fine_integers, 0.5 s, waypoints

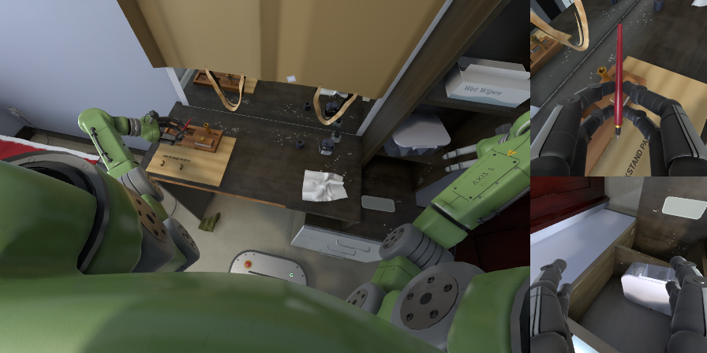R 512 -503 295, 39 -39 -84, -11 88 -46, 126, tips 18 -74 147, 18 74 147, -18 74 147, -18 -74 147. L 521 443 143, 54 -57 -63, -82 -53 -22, 4, tips 19 10 146, 18 -10 147, -18 -11 148, -18 11 147. Base. Camera 94 15 769, 44 10 -89, 22 -98 0
51196,-50317,29494,-2801,26907,-6271,12610,1842,-7385,14667,1842,7365,14673,-1842,7365,14673,-1842,-7367,14672,52063,44316,14302,22577,-13750,12245,416,1923,1002,14607,1842,-1014,14653,-1842,-1061,14760,-1842,1111,14742,0,0,0

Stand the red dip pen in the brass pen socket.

51228,-50315,29473,-2796,26911,-6254,12610,1842,-7382,14668,1842,7362,14674,-1842,7362,14674,-1842,-7363,14674,58464,40932,18521,19945,-6628,18331,0,1939,425,14374,1842,-57,14281,-1842,138,14288,-1842,-237,14173,-4,-4,-2
